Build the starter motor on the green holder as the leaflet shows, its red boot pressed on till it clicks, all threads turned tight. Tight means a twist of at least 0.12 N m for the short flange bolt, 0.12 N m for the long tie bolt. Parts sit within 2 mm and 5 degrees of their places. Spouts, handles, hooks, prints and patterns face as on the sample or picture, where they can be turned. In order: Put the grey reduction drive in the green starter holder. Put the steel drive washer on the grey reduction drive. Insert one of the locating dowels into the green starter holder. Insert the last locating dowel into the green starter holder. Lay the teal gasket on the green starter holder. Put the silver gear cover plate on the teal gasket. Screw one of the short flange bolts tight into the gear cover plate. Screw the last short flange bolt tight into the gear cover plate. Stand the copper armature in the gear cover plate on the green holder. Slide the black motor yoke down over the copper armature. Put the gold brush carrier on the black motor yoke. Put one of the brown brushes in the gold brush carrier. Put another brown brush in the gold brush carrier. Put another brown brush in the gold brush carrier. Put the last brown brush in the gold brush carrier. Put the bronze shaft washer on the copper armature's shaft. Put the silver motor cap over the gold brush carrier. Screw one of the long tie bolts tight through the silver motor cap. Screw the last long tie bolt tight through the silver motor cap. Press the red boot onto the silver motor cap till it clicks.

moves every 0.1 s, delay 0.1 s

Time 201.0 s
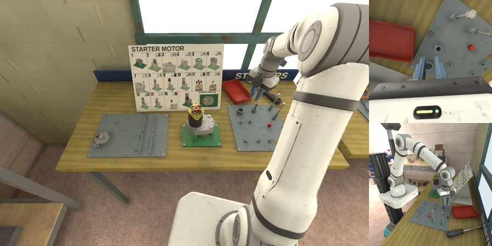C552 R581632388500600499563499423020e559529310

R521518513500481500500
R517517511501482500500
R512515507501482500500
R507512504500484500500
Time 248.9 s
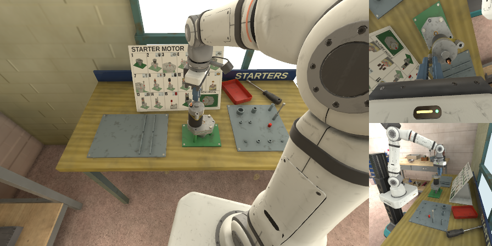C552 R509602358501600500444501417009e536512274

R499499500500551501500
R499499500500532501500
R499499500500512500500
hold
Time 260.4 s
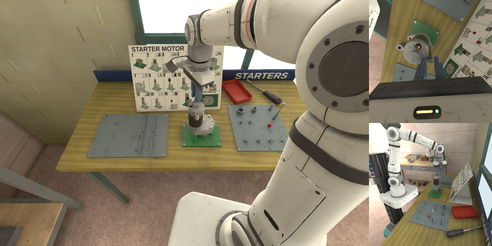C552 R508602358501600500434500575016e535512274

R500500500500479500500
hold
hold
R500500500500501500484
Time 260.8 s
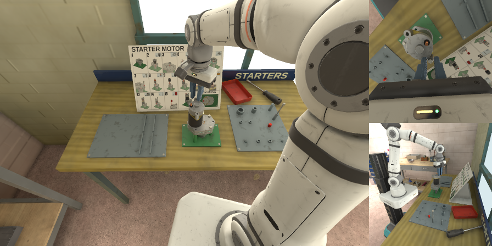C552 R508602358501600500416501554016e536512274

hold
R500499500500500500500
hold
R500499500
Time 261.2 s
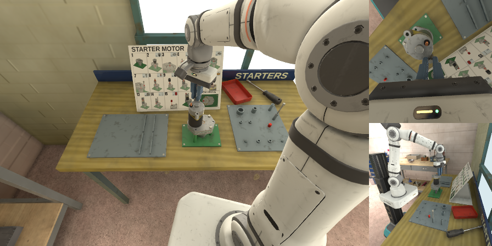C552 R508602358501600500416501554009e535512274

hold
R500499500500512500500
R500499500500533500500
R500499500500549500500
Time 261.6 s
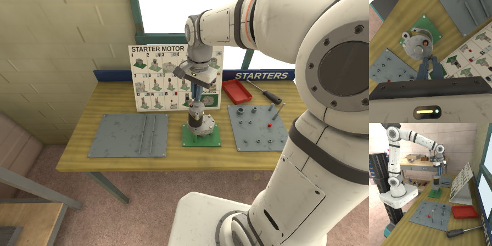C552 R508602358501600500430501571009e536512274

R500499500500554500500
R500499500500554500500
R500499500500554500500
R500499500500554500500
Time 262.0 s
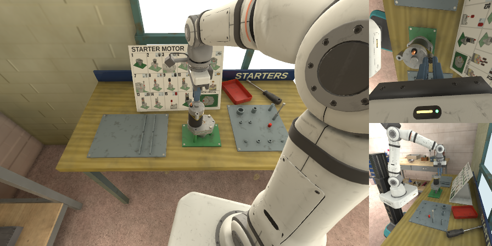C552 R508602358501600500502500600009e536512274

R500499499500554500500
R500499499500554500500
R500499499500554500500
R500499499500555500500
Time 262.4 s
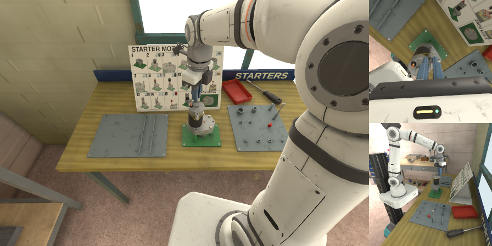C552 R508602358501600500574500568009e536512274

R500499499500555500500
R500499499500554500500
R500499499500554500500
R500499499500554500500
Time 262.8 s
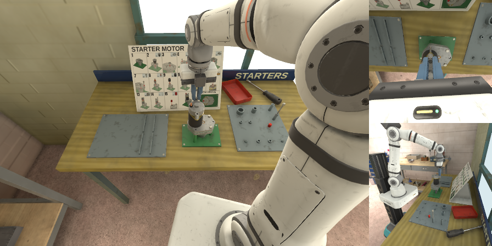C552 R509602358501600500600499494009e536512274

R500499499500554500500
R500499499500554500500
R500499499500554500500
R500499499500554500500
